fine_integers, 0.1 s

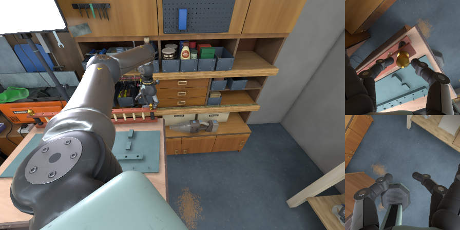R 533 -204 220, 43 -1 -90, -2 -100 0, 40, tips 0 -30 145, 23 102 129, 0 28 147, -23 103 129. L 491 683 138, 0 0 -100, 19 -98 0, 34, tips 0 27 145, 23 -102 129, 0 -25 146, -23 -102 129. Base. Head 48 42. Camera 112 64 701, 49 55 -67, 74 -67 0
53316,-20364,21966,30590,-223,6871,4010,0,-2965,14492,2303,10248,12911,0,2815,14661,-2303,10256,12911,49080,68321,13782,-31273,-2951,-7,3422,0,2684,14493,2303,-10224,12941,0,-2508,14640,-2303,-10235,12916,0,0,0,8374,7339

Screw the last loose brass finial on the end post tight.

53322,-20376,21956,30590,-221,6870,4035,0,-2934,14489,2303,10255,12903,0,2893,14651,-2303,10303,12944,49103,68314,13736,-31276,-2934,-11,2693,0,2234,14493,2303,-10289,12956,0,-2108,14640,-2303,-10206,12941,3,-3,-3,8370,7340
